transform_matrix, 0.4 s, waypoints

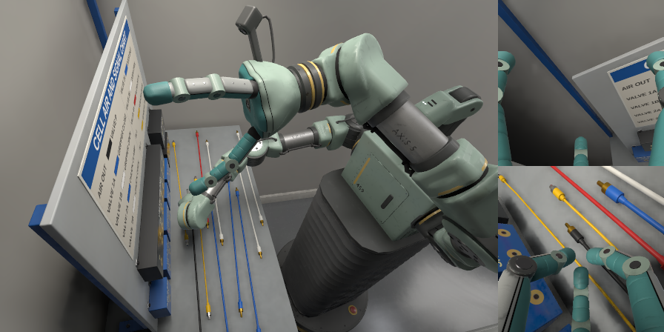R 626 -283 905, -6 -69 -72, 6 72 -69, 15, tips 0 -16 147, 13 8 147, -13 8 147. L 656 41 1535, 98 0 -17, 0 -100 0, 142, tips 0 82 147, 71 -41 147, -71 -41 147. Base. Camera 673 287 1732, -29 -61 -74, -93 35 8
right matrix: -0.997 0.059 -0.058 0.626 0.083 0.717 -0.692 -0.283 0.001 -0.694 -0.720 0.905; gripper: 0.015; thumb: 0.000 -0.016 0.147; index: 0.013 0.008 0.147; middle: -0.013 0.008 0.147
left matrix: 0.175 0.000 0.985 0.656 -0.003 -1.000 0.001 0.041 0.985 -0.003 -0.175 1.535; gripper: 0.142; thumb: 0.000 0.082 0.147; index: 0.071 -0.041 0.147; middle: -0.071 -0.041 0.147
base: 0.000 0.000 0.000

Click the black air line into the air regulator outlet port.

right matrix: -0.996 0.065 -0.065 0.626 0.092 0.717 -0.691 -0.291 0.002 -0.694 -0.720 0.898; gripper: 0.016; thumb: 0.000 -0.015 0.146; index: 0.014 0.008 0.146; middle: -0.014 0.008 0.146
left matrix: 0.174 0.000 0.985 0.655 -0.004 -1.000 0.001 0.041 0.985 -0.005 -0.174 1.535
